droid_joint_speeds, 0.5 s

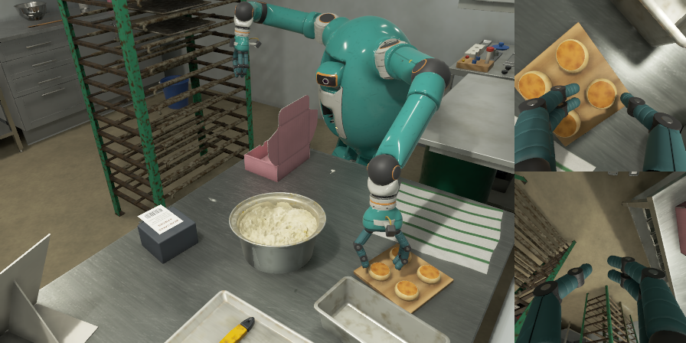R joints 85 73 -54 117 94 -96 -30, 430 -222 238, 18 1 -98, -8 100 0, 22, tips 0 -20 145, 12 18 146, -12 18 146. L joints 84 95 -119 62 -65 50 -45, 362 751 52, 5 25 -97, 92 -38 -4, 58, tips 0 38 145, 12 -37 146, -12 -37 146. Torso joints 482. Base. Camera 860 1380 790, -25 -81 -53, -95 32 -4

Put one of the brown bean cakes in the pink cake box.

[0.00, -0.01, 0.00, -0.01, 0.00, 0.00, 0.00, 0.83, 0.000, 0.000, 0.000, 0.000, 0.000, 0.000, 0.000, 0.000, 0.000, -0.16, -0.11, 0.02, -0.09, 0.11, -0.11, -0.04, 0.53, 0.000, 0.003, 0.000, 0.000, -0.003, 0.000, 0.000, -0.003, 0.000, 0.000, 0.000, 0.000, 0.000]
